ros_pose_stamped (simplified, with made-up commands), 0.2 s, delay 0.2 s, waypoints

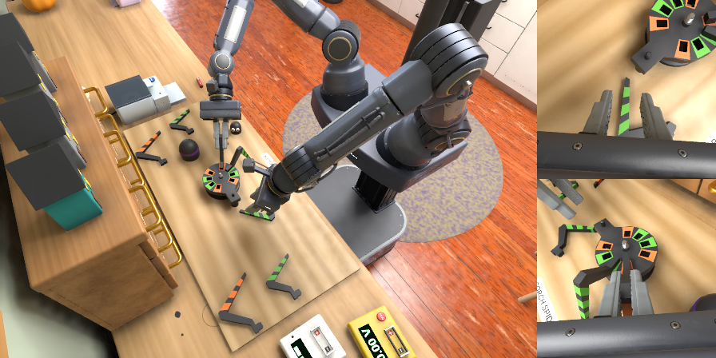R 548 -109 93, 42 70 -58, 84 -54 -4, 9. L 564 95 75, 35 -36 -86, -72 -69 0, 31. Base. Camera 769 497 821, -31 -49 -82, -85 53 0
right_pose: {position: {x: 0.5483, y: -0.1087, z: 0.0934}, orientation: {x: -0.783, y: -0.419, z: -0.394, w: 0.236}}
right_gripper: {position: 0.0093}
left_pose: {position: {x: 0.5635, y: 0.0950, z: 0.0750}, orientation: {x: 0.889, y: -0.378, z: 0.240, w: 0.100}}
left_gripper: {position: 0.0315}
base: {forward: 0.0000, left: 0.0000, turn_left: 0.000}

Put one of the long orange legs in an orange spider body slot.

right_pose: {position: {x: 0.5462, y: -0.1076, z: 0.0875}, orientation: {x: -0.779, y: -0.427, z: -0.402, w: 0.221}}
right_gripper: {position: 0.0004}
left_pose: {position: {x: 0.5639, y: 0.0949, z: 0.0749}, orientation: {x: 0.888, y: -0.375, z: 0.245, w: 0.102}}
base: {forward: -0.0002, left: -0.0001, turn_left: 0.000}
